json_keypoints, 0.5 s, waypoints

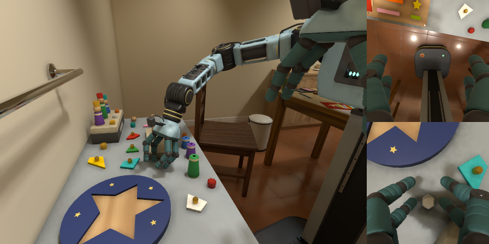R 587 -261 34, 44 23 -87, 47 -88 0, 34, tips 19 -25 131, 19 26 131, -19 25 132, -19 -25 132. L 432 58 296, 0 0 -100, 0 -100 0, 112, tips 19 66 131, 19 -66 131, -19 -66 131, -19 66 131. Base. Camera 700 203 368, -37 -84 -39, -92 39 2
{"right": {"points": [533.9, -288.7, 138.1, 574.1, -236.6, 34.1, 599.8, -284.7, 34.2], "thumb": [18.6, -25.1, 131.0], "index": [18.6, 25.6, 131.3], "middle": [-18.6, 25.4, 131.5], "ring": [-18.6, -25.3, 131.5]}, "left": {"points": [432.6, 57.6, 416.4, 432.4, -8.1, 296.3, 432.4, 123.6, 296.5], "thumb": [18.6, 66.1, 131.0], "index": [18.6, -66.1, 131.1], "middle": [-18.6, -66.1, 131.1], "ring": [-18.6, 66.1, 131.0]}, "base": [0.0, 0.0, 0.000]}

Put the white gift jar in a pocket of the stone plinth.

{"right": {"points": [533.8, -289.2, 135.0, 573.8, -237.1, 31.0, 599.3, -285.0, 30.9], "thumb": [18.6, -25.8, 131.0], "index": [18.6, 25.9, 131.3], "middle": [-18.6, 21.4, 132.0], "ring": [-18.6, -21.8, 132.0]}, "left": {"points": [432.4, 57.4, 416.4, 432.4, -8.2, 296.3, 432.3, 123.5, 296.6]}, "base": [0.0, -0.1, 0.000]}
